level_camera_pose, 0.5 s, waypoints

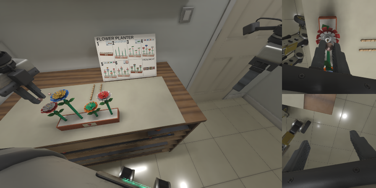R 345 204 243, 0 100 0, 82 0 57, 78. L -367 256 215, -1 100 1, 9 -1 100, 15. Base. Camera 469, 0 74 68, 100 0 0
R586551311500600500582500557078 L408564304499600501509499600015 B500500500

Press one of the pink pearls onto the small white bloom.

L409569303500600500509500600008
